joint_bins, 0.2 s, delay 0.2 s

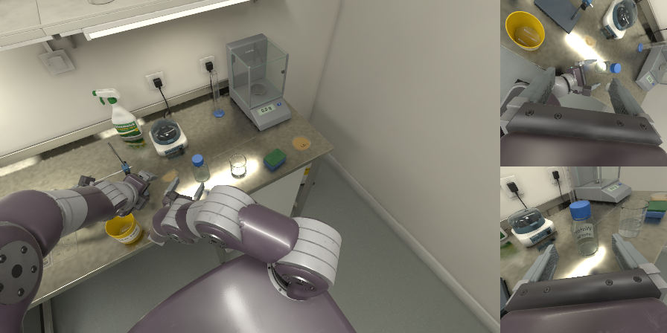R joints -38 80 44 30 89 -76 153, 545 -83 103, 70 -69 -21, -70 -71 1, 94. L joints -19 -15 69 91 -55 1 -79, 459 57 302, 55 -18 -82, 35 -84 41, 94. Torso joints 944. Camera 5 -36 909, 50 -30 -81, -51 -86 0

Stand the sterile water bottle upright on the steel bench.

128 127 129 128 128 128 128 255 128 128 128 128 128 128 128 255 128
